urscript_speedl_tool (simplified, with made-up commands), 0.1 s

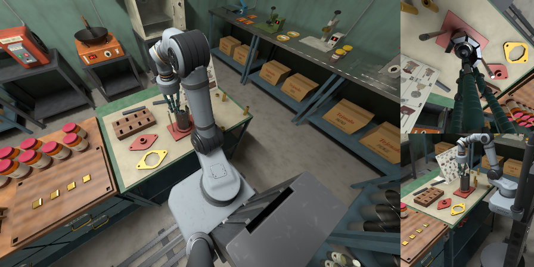R -146 557 543, 1 100 1, 32 1 -95, 27. Base. Camera 746, 0 83 55, 100 0 0

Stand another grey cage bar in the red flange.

speedl(in_tool([0.004, 0.000, -0.007, 0.00, 0.00, 0.00]), a=5)
rq_move(201)
set_base([0.000, 0.000, 0.00])
